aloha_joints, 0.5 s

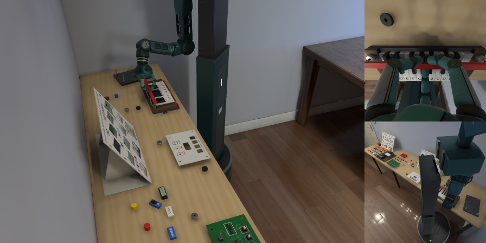R joints -54 -10 120 31 -87 136, 182 244 72, -7 -6 -100, 25 -97 4, 18, tips 0 -15 151, 13 7 150, -20 11 153. Torso joints 756. Base. Camera -739 1554 954, 39 -72 -58, -89 -45 -3
[-0.951, -0.175, 2.095, 0.534, -1.518, 2.378, 0.12, 0.000, -0.015, 0.151, 0.013, 0.007, 0.150, -0.020, 0.011, 0.153, 0.756, 0.000, 0.000, 0.000]

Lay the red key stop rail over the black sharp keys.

[-0.950, -0.183, 2.052, 0.536, -1.472, 2.350, 0.02, 0.000, -0.011, 0.150, 0.009, 0.004, 0.148, -0.008, 0.004, 0.148, 0.756, 0.000, 0.000, 0.000]
